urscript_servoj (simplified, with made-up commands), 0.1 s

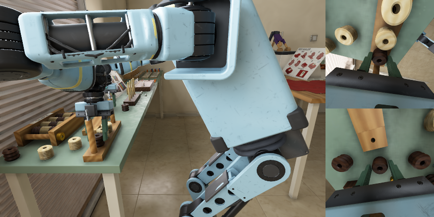R joints 105 27 -89 70 81 -82 -65, 608 -191 810, 0 -1 -100, 95 32 -1, 49. L joints 117 44 -108 124 -98 87 10, 385 215 833, -6 20 -98, -95 -32 0, 40. Torso joints 400. Base. Camera -5 670 1109, 30 -90 -32, -95 -30 -5
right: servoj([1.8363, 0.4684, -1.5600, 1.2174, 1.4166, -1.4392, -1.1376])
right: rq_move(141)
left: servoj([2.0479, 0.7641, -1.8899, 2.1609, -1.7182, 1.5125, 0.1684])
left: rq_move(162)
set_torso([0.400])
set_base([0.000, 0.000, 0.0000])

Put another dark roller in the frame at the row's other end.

right: rq_move(189)
left: rq_move(188)
set_base([0.000, 0.000, -0.0001])
